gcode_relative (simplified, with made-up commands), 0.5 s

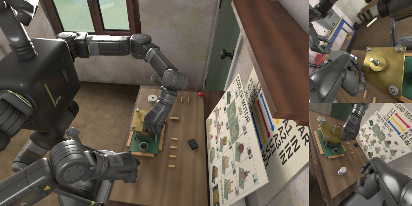R 394 -274 164, -1 0 -100, 81 58 -1, 9, tips 17 30 106, 18 65 108, 6 43 74, -10 40 66, -21 39 59. L 457 -45 102, 9 -7 -99, 66 75 0, 10, tips 18 -29 106, 18 -64 108, 6 -44 74, -10 -40 66, -21 -39 59. Base. Camera 546 -530 744, -13 70 -70, 99 15 -3

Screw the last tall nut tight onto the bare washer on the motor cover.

T1 G91 G1 X-0.1 Y0.3 Z0.1 A0.0 B0.0 C0.0 S9.1
T2 G91 G1 X2.2 Y2.0 Z-0.5 A-0.3 B-0.4 C43.7 S10.0
